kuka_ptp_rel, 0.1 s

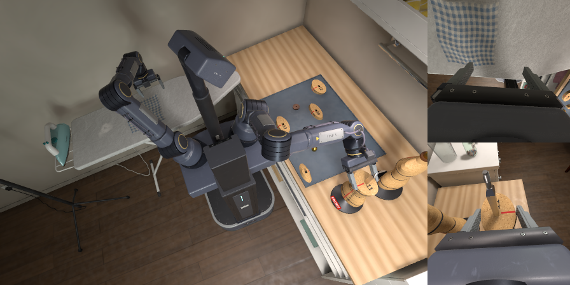R joints 19 -60 -81 104 -110 76 -76, -401 -462 260, -77 1 -64, 1 100 0, 76. L joints -16 17 -10 96 -18 71 13, 441 222 302, 0 0 -100, 0 -100 0, 110. Torso joints 525. Base. Camera -534 21 1260, 48 0 -87, -34 -92 -19

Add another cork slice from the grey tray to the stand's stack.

R: PTP_REL {A1 -0.30, A2 -0.10, A3 -0.48, A4 0.11, A5 -0.36, A6 -0.07, A7 0.43}
R: GRIP(90.0)
